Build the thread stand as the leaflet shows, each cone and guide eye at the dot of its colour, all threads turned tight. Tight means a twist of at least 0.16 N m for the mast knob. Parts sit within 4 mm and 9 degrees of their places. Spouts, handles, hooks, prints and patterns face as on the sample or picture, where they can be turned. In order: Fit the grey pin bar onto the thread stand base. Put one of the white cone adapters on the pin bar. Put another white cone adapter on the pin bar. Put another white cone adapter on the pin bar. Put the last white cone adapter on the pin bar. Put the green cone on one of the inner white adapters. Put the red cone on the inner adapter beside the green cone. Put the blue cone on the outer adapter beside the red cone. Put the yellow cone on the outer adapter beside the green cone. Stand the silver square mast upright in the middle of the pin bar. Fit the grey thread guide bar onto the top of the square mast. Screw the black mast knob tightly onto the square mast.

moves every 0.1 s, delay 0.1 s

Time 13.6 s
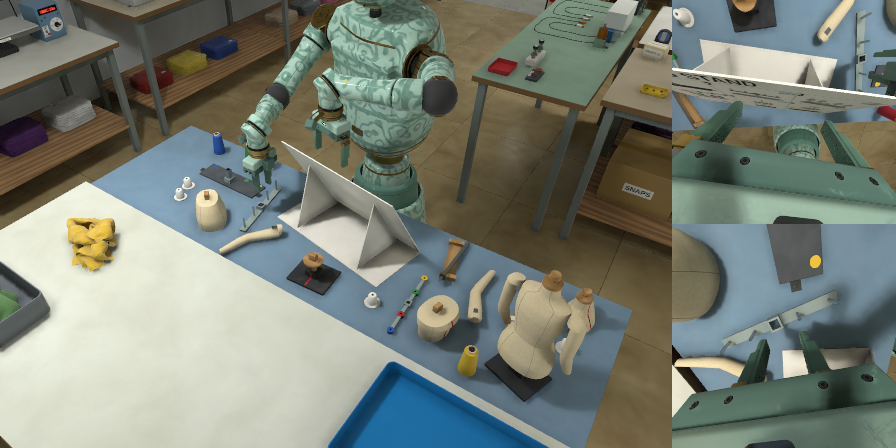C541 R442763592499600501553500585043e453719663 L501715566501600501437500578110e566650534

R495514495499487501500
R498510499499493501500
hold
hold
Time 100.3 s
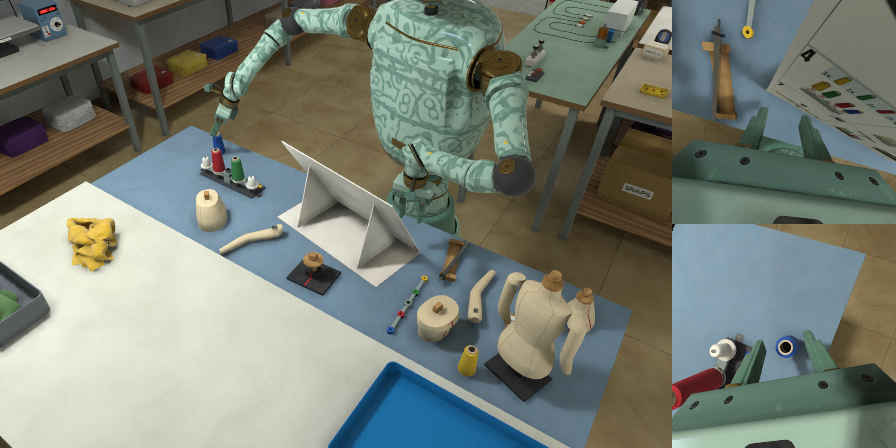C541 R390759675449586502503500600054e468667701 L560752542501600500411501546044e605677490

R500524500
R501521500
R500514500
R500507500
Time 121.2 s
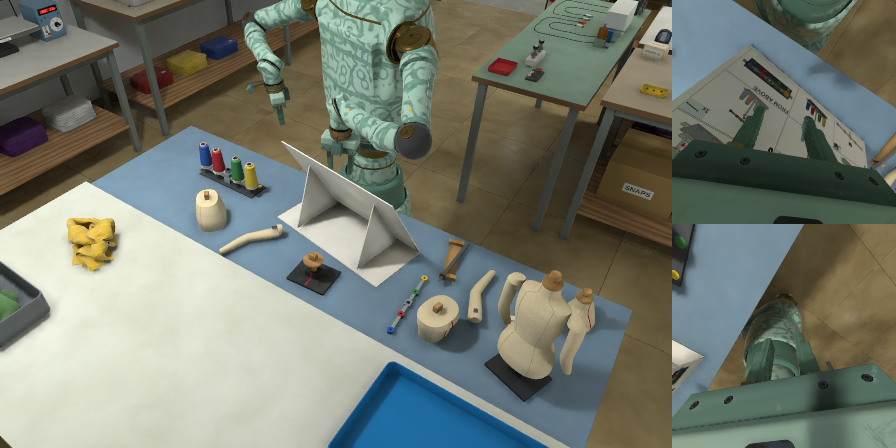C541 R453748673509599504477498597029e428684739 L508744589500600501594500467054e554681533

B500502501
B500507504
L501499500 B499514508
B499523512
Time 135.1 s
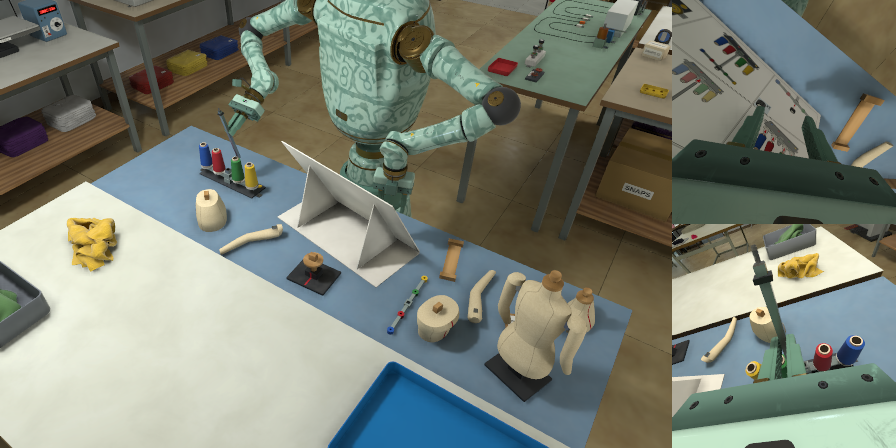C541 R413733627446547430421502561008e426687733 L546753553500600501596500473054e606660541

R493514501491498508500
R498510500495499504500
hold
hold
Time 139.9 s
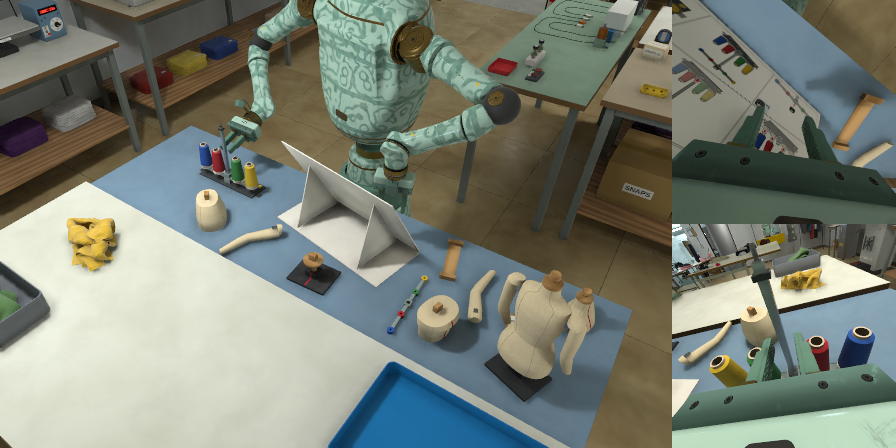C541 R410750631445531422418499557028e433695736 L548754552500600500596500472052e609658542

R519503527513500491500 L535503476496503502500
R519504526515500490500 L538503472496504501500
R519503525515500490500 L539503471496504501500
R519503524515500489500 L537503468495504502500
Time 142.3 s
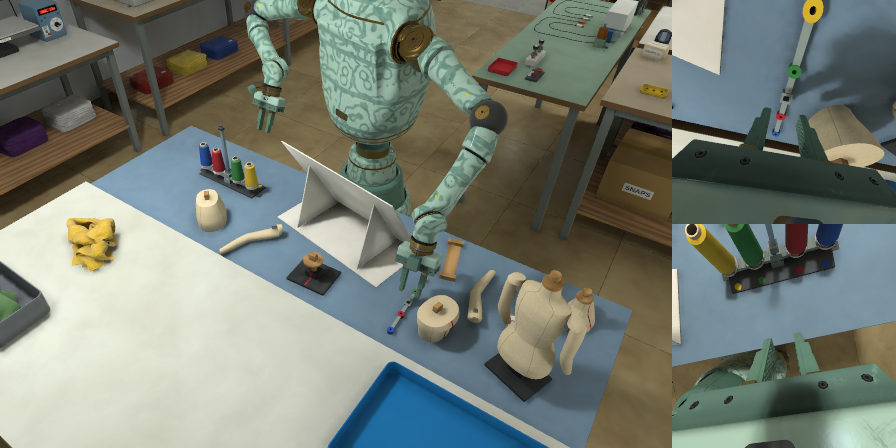C541 R437753664475590465418499557028e429675746 L554772486482594472586501448037e599668538

R500500500
R500500499
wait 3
L501507500
L501515500
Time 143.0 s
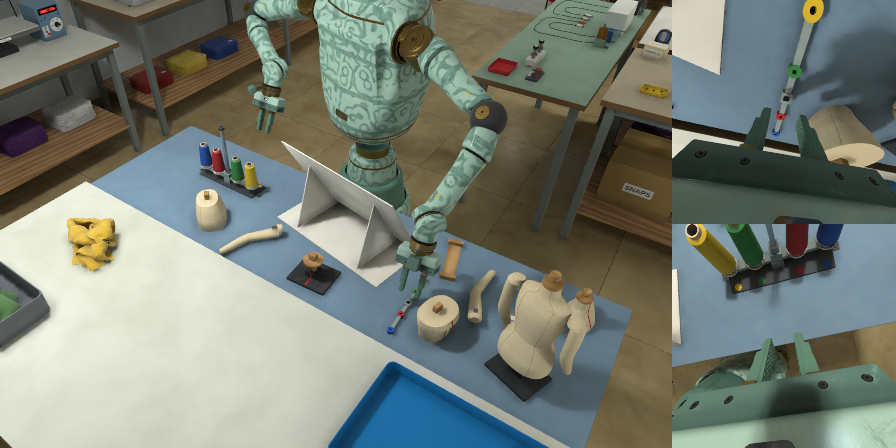C541 R437753664475590465418500557028e429676746 L554772486482594472586501448037e599668538

R500500500 L500520500
L500520500
L500516500
L500512500
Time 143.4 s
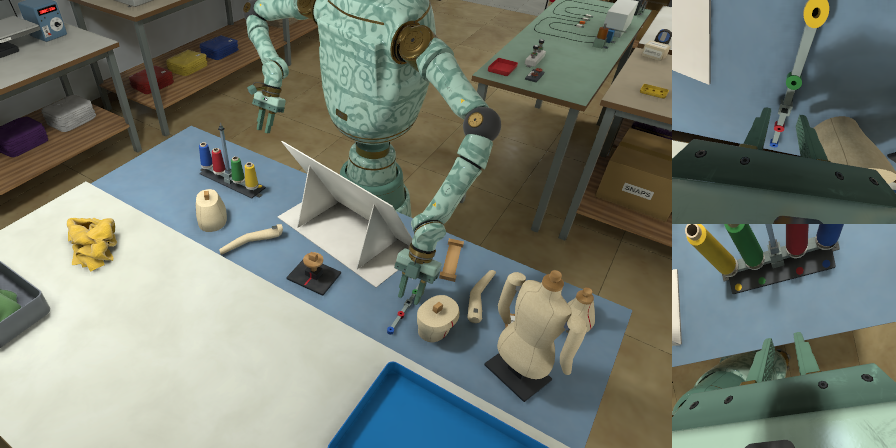C541 R437753664475590465418500557028e429676746 L554780486482594472586501448037e595674537

L500506500
hold
hold
L500499500500500500464
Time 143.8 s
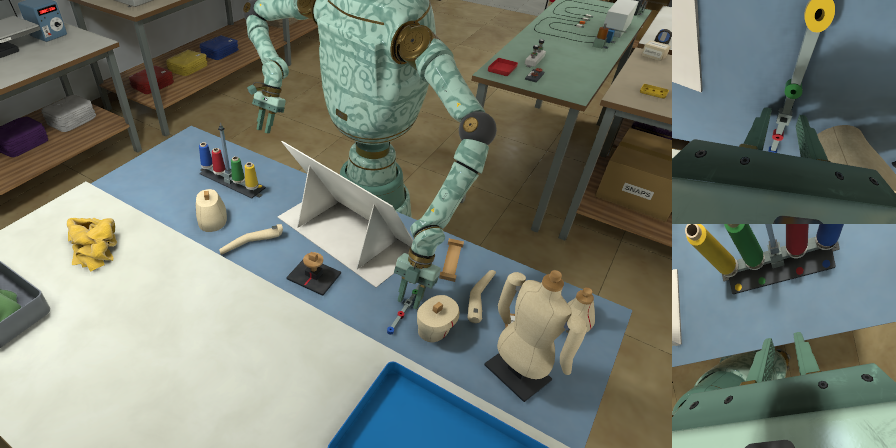C541 R437753664475590465418500557028e429676746 L554783486482594472586501448037e594675538

hold
hold
hold
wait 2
L500488501
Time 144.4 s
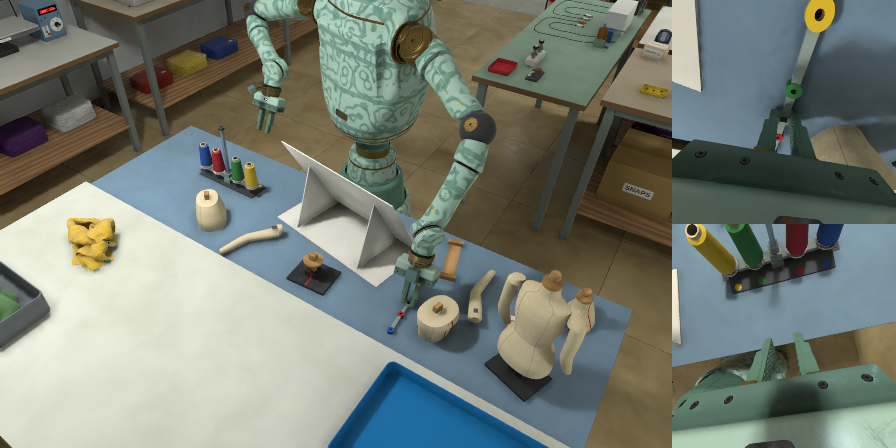C541 R437753664475590465418500557028e429676746 L554783486482594472586501448017e594675538

L500475501500502500500
L500462500500505500500
L500453501500507500500
L500447501500508500500
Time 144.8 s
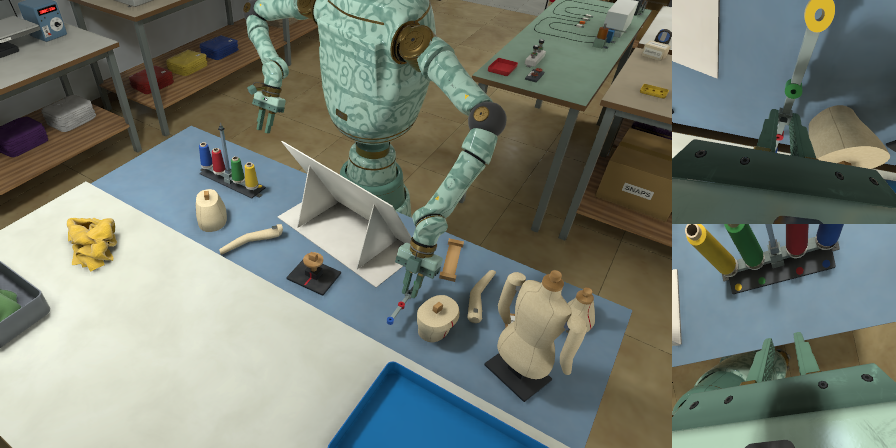C541 R437753664475590465418499557028e429676746 L554770486481594472583500444017e599669538

L500446501500509500500
L499446501500509500500
L499446501501509500500
L499446501501509500500
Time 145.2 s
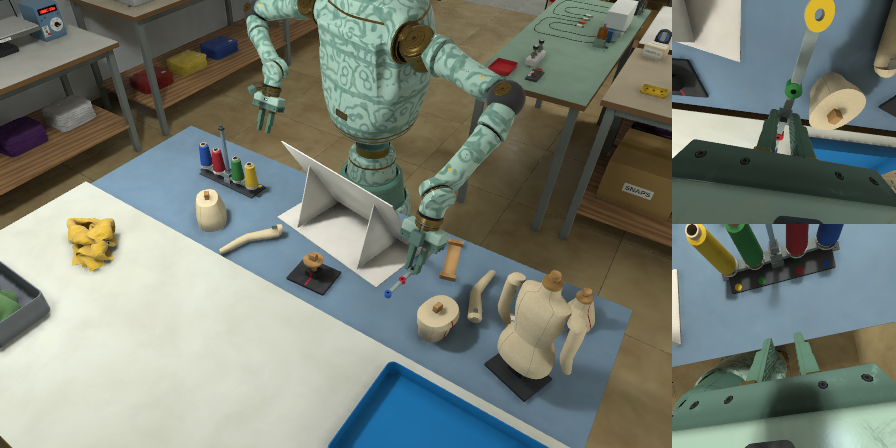C541 R437753664475590465418499557028e429676746 L554744486477594475574500433017e611654543

L499446502500509500500
L495447505500510500500
L490449509501510500500
L483453515501511500500e507494507
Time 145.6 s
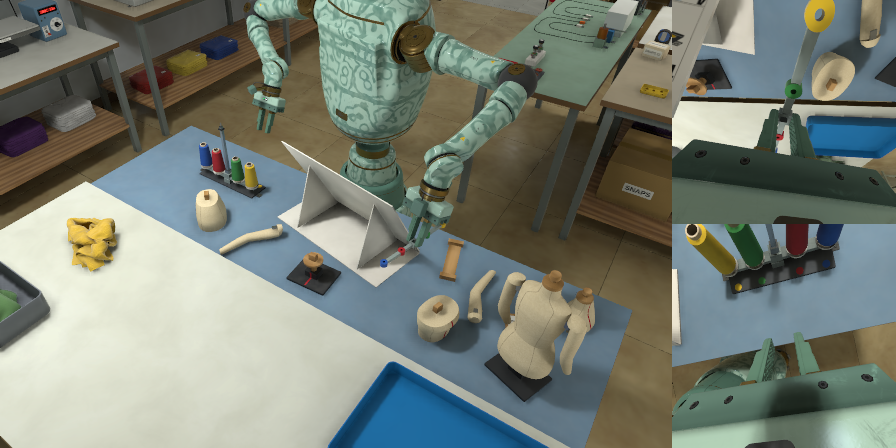C541 R437753664475590465418499557028e429676746 L551721489474594479564500423017e616647547

Re497498498 L477458521500512500500e505498505
L471466528500512501500e501500501
L466474532500511501500
L463484535501511500500
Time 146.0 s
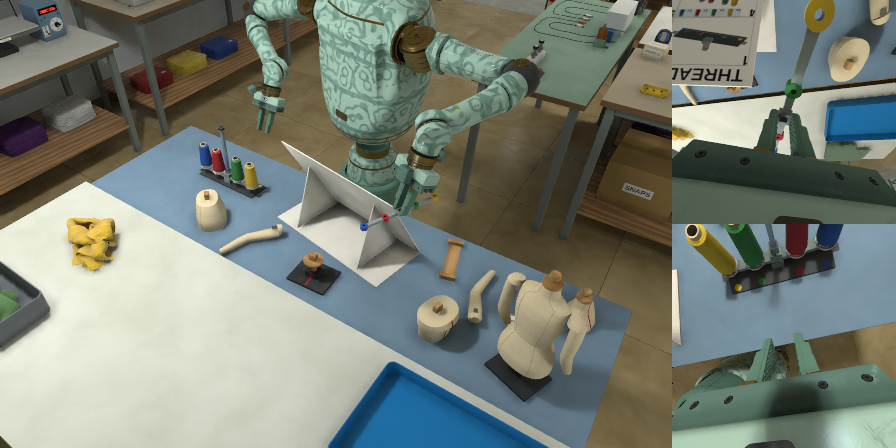C541 R437753664475590465418499557028e428675745 L540706500470594483549500413017e617646548

L461491536501510500500
L460496537500509500500
L460499538500509501500
L461500537501509501500
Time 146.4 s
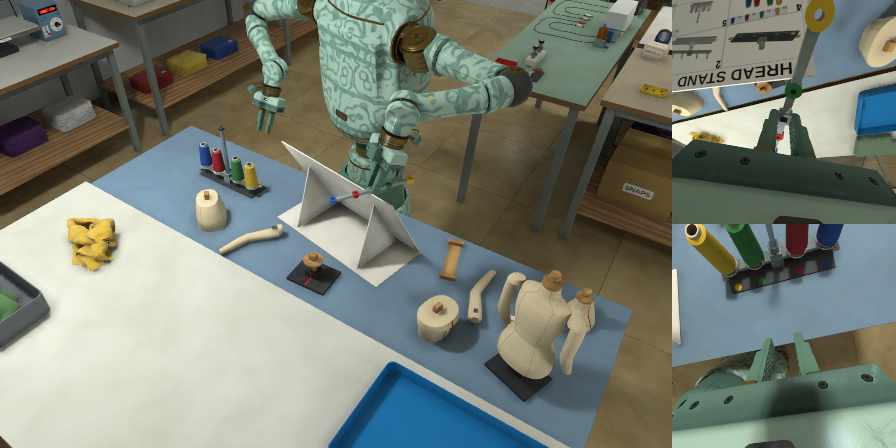C541 R437753664475590465418500557028e428675745 L525704514469594487538500407017e612649544

L461499538501509500500
L460499537500509500500
L460499537500508501500e464515483
L461500538500508501500e460513484
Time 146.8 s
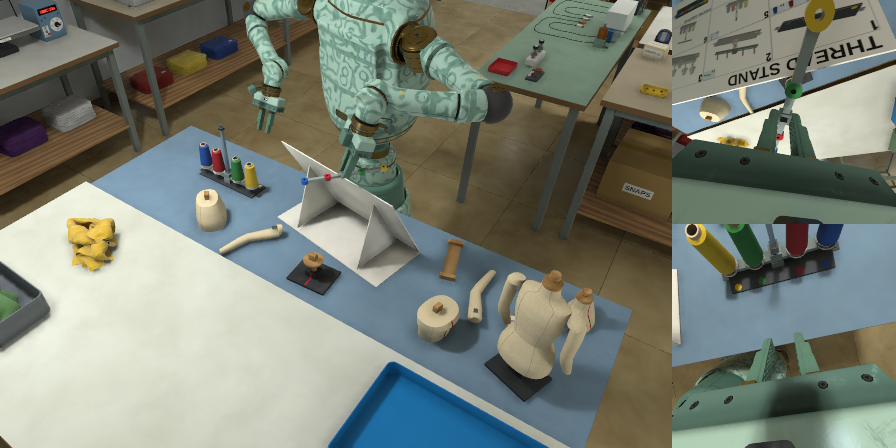C541 R437753664475590465418499557028e428675745 L507704531467594492525501403017e600657536

L461499538500509501500e456514486
L461499538500509500500e454513487
L461499538500509500500
L461499538501509500500
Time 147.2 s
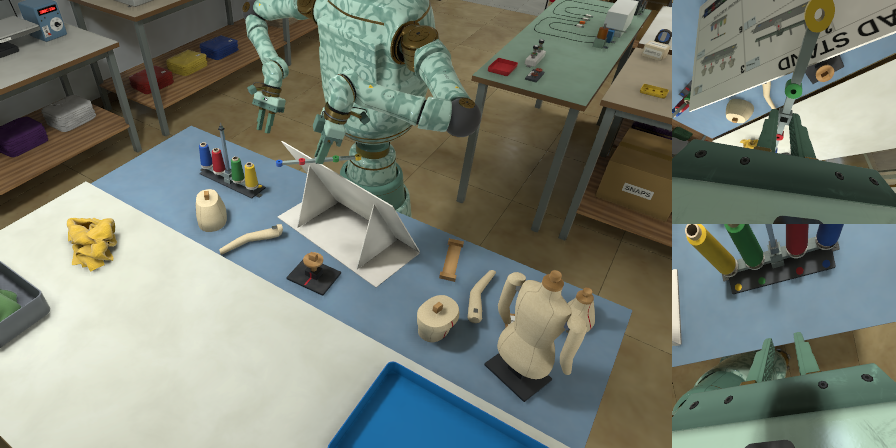C541 R437753664475590465418500557028e428675745 L491704548467594496512500401017e581662530

L461499538501509501500
L461499538500508501500
L461499537500508501500
L461499537500509501500
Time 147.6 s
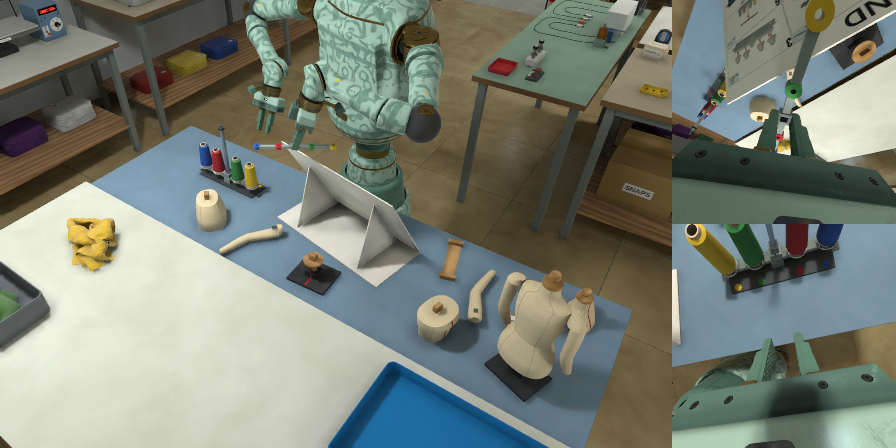C541 R437753664475590465418499557028e428675745 L473704564466594501499501400017e557666529

L462499537500509500500
L462499538500508500500
L462499538501508501500
L462499537501509501500
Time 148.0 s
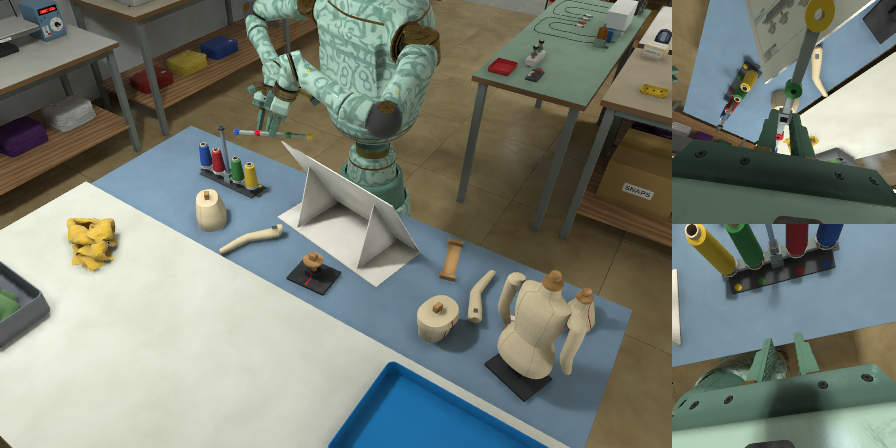C541 R437753664475590465418499557028e428675745 L454704583467594506484501401017e529667537

L462499537500509501500
L461499537500509501500
L461499537500508501500
L462499537500508501500
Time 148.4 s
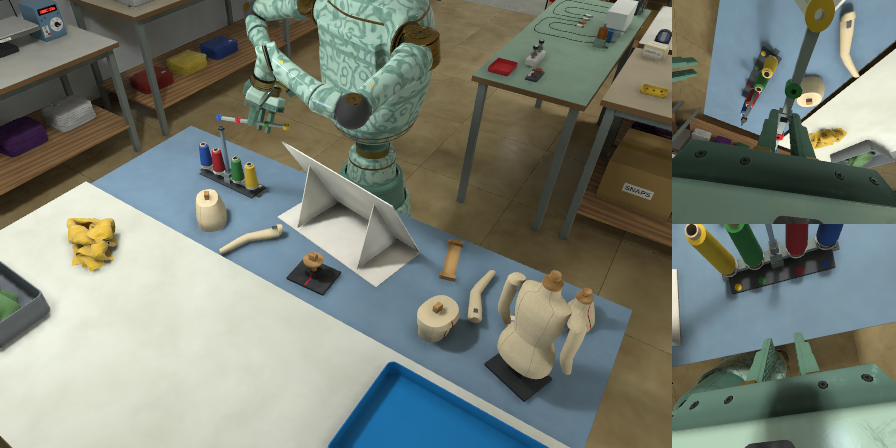C541 R437753664475590465418499557028e428675745 L439704598468594510473501404017e515667547

L462499537501509501500
L462499537501509501500
L462500536500508501500
L463505534500509501500
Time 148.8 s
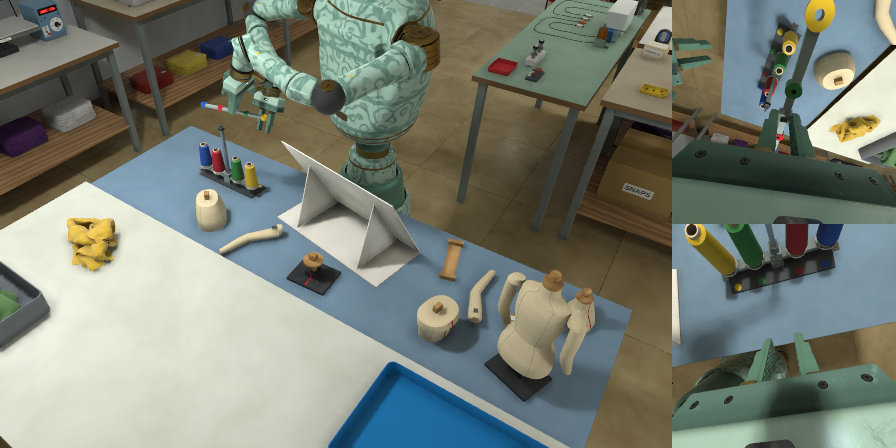C541 R437753664475590465418499557028e428675745 L423704615470594514460501408017e500666564

L466513532500510501500
L475524524500509501500
L485531514501508501500
L493529505501506501500
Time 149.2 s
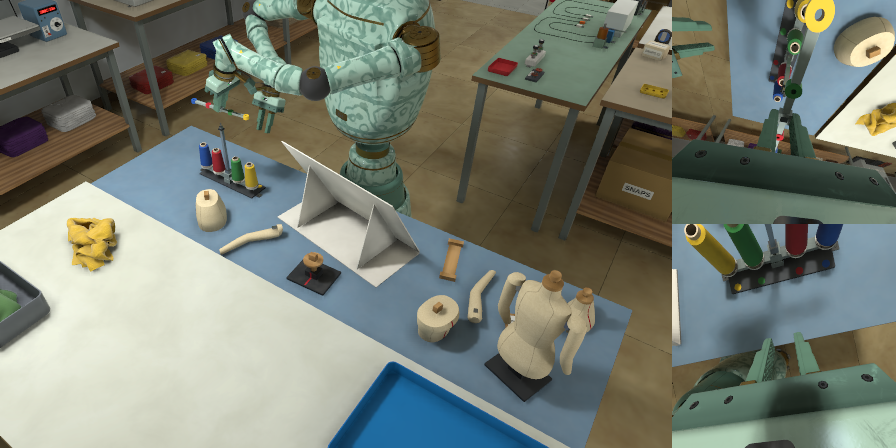C541 R437753664475590465418500557028e428675745 L410713628473594519446501416017e490669587

L498523500500504501500
L500512499500502501500
L500504499
hold
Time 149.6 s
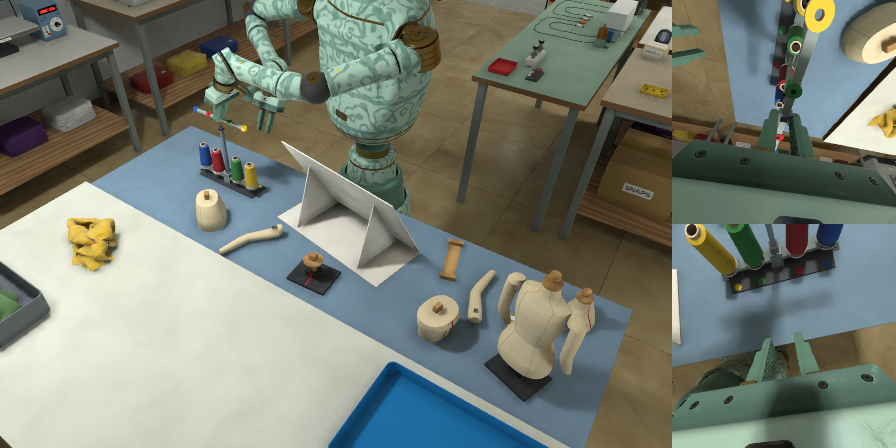C541 R437753664475590465418500557028e428675745 L409719628472594520443501418017e490672588

hold
L501504500
L501509500
L501511500
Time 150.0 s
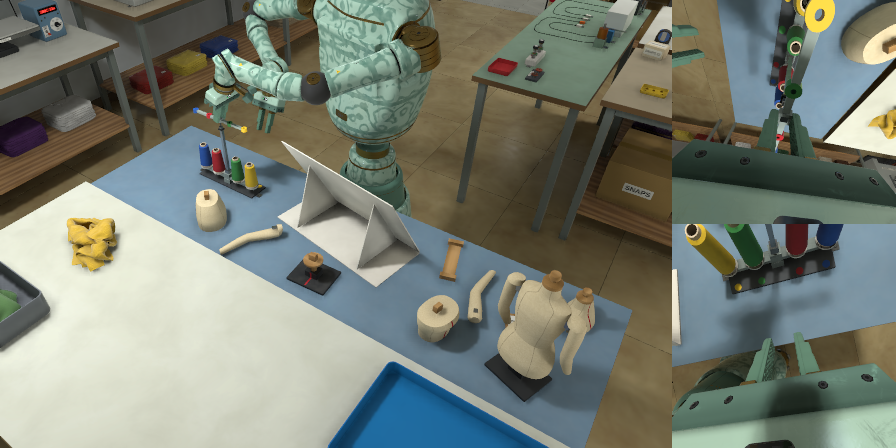C541 R437753664475590465418500557028e428675745 L409721628472594520443501418017e491673588

L501510500
L501506500499501500500
L501502500
L501500500500500500500
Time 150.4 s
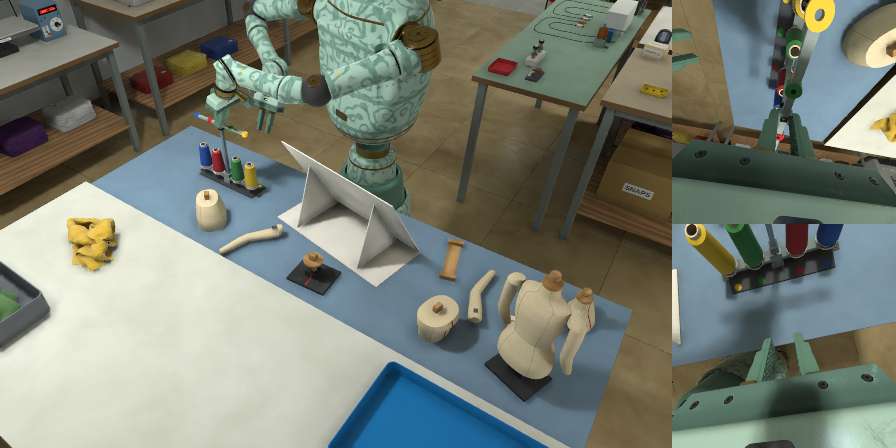C541 R437753664475590465418500557028e428675745 L409725628472594520443500418017e491674589

L501501499
L501501500
hold
L500500501
